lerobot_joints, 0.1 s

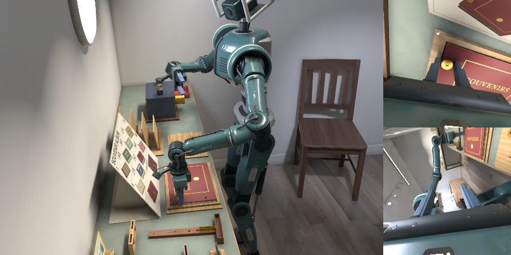R joints 24 49 -37 122 -56 57 24, 317 -44 281, -19 97 -16, 1 -16 -99, 60. L joints 10 67 -24 86 68 -76 11, 380 499 34, 0 -1 -100, 10 -100 1, 32. Torso joints 496. Base. Camera 402 1633 909, -6 -89 -45, -99 9 -5
{"right_j1.pos": 23.9, "right_j2.pos": 49.2, "right_j3.pos": -37.0, "right_j4.pos": 121.6, "right_j5.pos": -56.0, "right_j6.pos": 56.9, "right_j7.pos": 24.1, "right_grip.pos": 54, "left_j1.pos": 9.9, "left_j2.pos": 67.4, "left_j3.pos": -24.3, "left_j4.pos": 86.3, "left_j5.pos": 68.5, "left_j6.pos": -75.8, "left_j7.pos": 11.3, "left_grip.pos": 29, "t1.pos": 496.1, "forward.pos": 0.0, "left.pos": 0.0, "turn_left.pos": 0.0}

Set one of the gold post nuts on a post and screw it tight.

{"right_j1.pos": 23.9, "right_j2.pos": 49.2, "right_j3.pos": -37.0, "right_j4.pos": 121.6, "right_j5.pos": -56.0, "right_j6.pos": 56.9, "right_j7.pos": 24.1, "right_grip.pos": 54, "left_j1.pos": 8.4, "left_j2.pos": 65.9, "left_j3.pos": -21.1, "left_j4.pos": 86.1, "left_j5.pos": 67.2, "left_j6.pos": -77.4, "left_j7.pos": 38.9, "left_grip.pos": 29, "t1.pos": 496.1, "forward.pos": -0.1, "left.pos": 0.0, "turn_left.pos": 0.0}
